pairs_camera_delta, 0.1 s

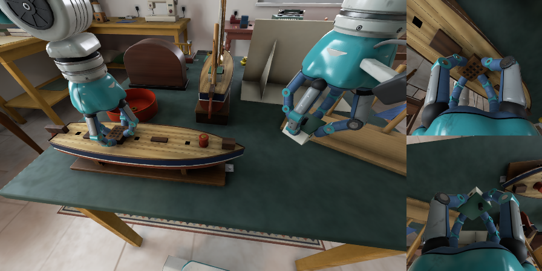R 169 -20 248, 0 71 70, -54 -59 60, 31, tips 0 -22 121, 27 0 121, 0 22 121, -26 0 121. L -186 -7 333, 0 72 70, 13 -69 71, 38, tips 0 25 121, 24 0 121, 0 -26 121, -18 0 119. Base. Head 12 44. Camera 319, 0 -72 -69

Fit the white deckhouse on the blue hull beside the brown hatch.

R: position x=+0 y=-1 z=+1 grip=-15 thumb thumb_x=+0 thumb_y=+27 thumb_z=-17 index index_x=-41 index_y=-1 index_z=-29 middle middle_x=+0 middle_y=-36 middle_z=-26 ring ring_x=+41 ring_y=-1 ring_z=-29 | L: position x=+0 y=+1 z=+1 rotation rx=-0.1 ry=+0.1 rz=-0.1 grip=-14 thumb thumb_x=+0 thumb_y=-8 thumb_z=-3 index index_x=-13 index_y=+0 index_z=-4 middle middle_x=+0 middle_y=+14 middle_z=-4 ring ring_x=+10 ring_y=+0 ring_z=-4 | base forward=+0 left=+0 turn_left=+0.0
